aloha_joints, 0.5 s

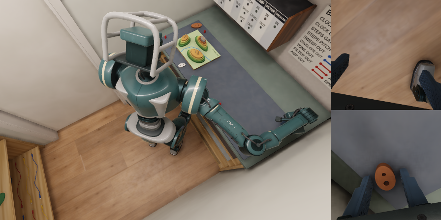R joints 111 120 -108 79 -103 83 -154, 151 -732 824, 4 -9 -99, 91 42 0, 44. L joints 20 35 -114 48 -148 10 -102, 153 363 340, 0 1 -100, 0 -100 -1, 110. Torso joints 322. Base. Camera -304 -264 1773, 33 21 -92, 36 -93 -8
[0.350, 0.611, -1.989, 0.829, -2.578, 0.176, -1.788, 1.00, 1.944, 2.096, -1.882, 1.378, -1.800, 1.457, -2.692, 0.40, 0.322, 0.000, 0.000, 0.000]

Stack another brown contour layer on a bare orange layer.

[0.350, 0.611, -1.988, 0.830, -2.579, 0.176, -1.787, 1.00, 1.944, 2.094, -1.890, 1.375, -1.799, 1.448, -2.692, 0.15, 0.322, 0.000, 0.000, 0.000]
